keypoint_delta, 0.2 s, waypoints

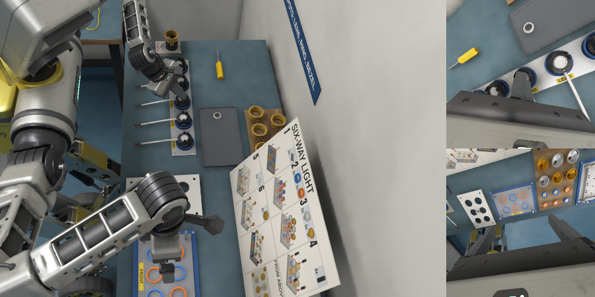R -50 770 287, 0 100 0, 11 0 -99, 110. L -58 1029 898, 54 84 9, -47 39 -79, 0. Base. Camera 1081, 6 83 56, 100 -7 0

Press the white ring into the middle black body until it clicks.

R500500500 L520475498463516502457522506 B499500500
